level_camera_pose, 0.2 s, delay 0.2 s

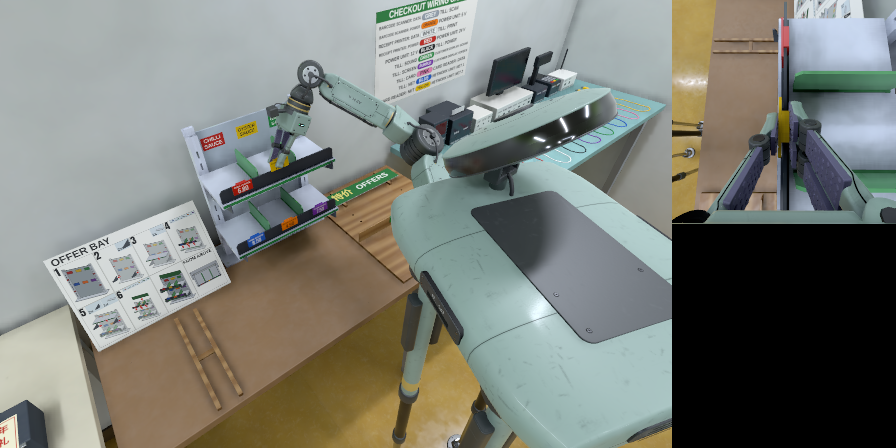R -189 566 917, -43 85 -31, -59 0 81, 10. Base. Camera 983, -3 66 75, 100 5 0
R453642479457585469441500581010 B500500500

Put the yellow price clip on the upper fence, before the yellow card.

R453644479457585469441500581000
